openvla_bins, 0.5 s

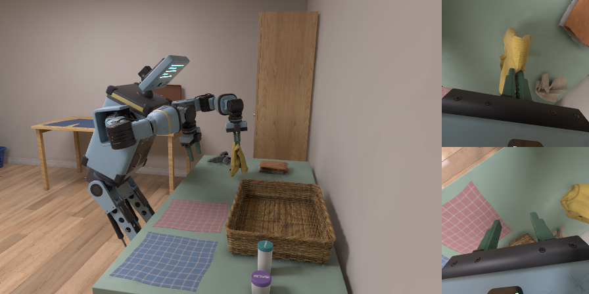R -120 37 1487, 16 88 45, 42 -48 77, 58. L 89 -15 1710, 7 97 23, 100 -8 5, 4. Base. Camera 622, 1 -97 -25

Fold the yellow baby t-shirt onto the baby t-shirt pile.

128 128 128 128 128 128 135 128 128 128 128 128 128 0 128 128 128
